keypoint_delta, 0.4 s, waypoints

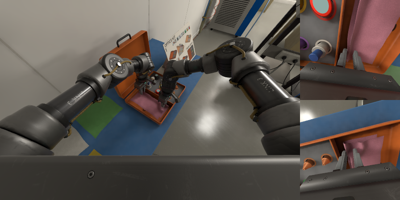R 95 659 389, -3 100 -6, -58 -7 -82, 20. L -56 660 496, -4 100 -5, -58 -7 -81, 20. Base. Head 0 57. Camera 690, 0 84 54, 100 0 0

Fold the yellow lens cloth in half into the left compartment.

R499486499502500502502501502 L499487498502501502502500502 B500500500
